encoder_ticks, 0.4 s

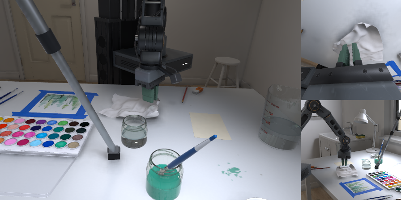R joints 49 33 113 3 36 120, 334 -309 57, 0 5 -100, 15 -99 -4, 12. Torso joints 435. Camera 759 -800 358, -59 68 -43, 74 67 5
2608,2421,3334,2082,2460,3412,12,435

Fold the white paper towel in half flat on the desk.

2609,2480,3324,2087,2409,3428,12,435
